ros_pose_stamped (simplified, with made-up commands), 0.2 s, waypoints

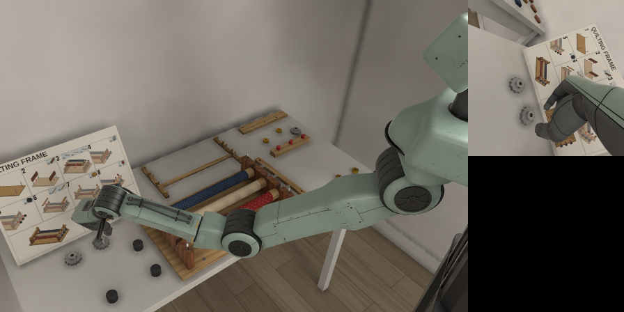R 822 236 896, 7 -33 -94, 97 22 -1, 21, tips 20 28 149, 20 83 150, 8 53 90, -14 48 80. Base. Camera 55 718 1871, 41 -66 -63, -83 -55 4
pose: {position: {x: 0.8221, y: 0.2360, z: 0.8960}, orientation: {x: 0.613, y: 0.771, z: -0.110, w: 0.131}}
gripper: {position: 0.0205}
thumb: {thumb_x: 0.0196, thumb_y: 0.0282, thumb_z: 0.1489}
index: {index_x: 0.0198, index_y: 0.0831, index_z: 0.1499}
middle: {middle_x: 0.0079, middle_y: 0.0526, middle_z: 0.0900}
ring: {ring_x: -0.0135, ring_y: 0.0484, ring_z: 0.0801}
base: {forward: 0.0000, left: 0.0000, turn_left: 0.000}

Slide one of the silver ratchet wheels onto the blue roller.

pose: {position: {x: 0.8272, y: 0.2401, z: 0.8799}, orientation: {x: 0.603, y: 0.778, z: -0.106, w: 0.138}}
gripper: {position: 0.0213}
thumb: {thumb_x: 0.0197, thumb_y: 0.0281, thumb_z: 0.1489}
index: {index_x: 0.0191, index_y: 0.0838, index_z: 0.1499}
middle: {middle_x: 0.0078, middle_y: 0.0525, middle_z: 0.0900}
ring: {ring_x: -0.0136, ring_y: 0.0484, ring_z: 0.0802}
base: {forward: -0.0002, left: 0.0000, turn_left: 0.000}
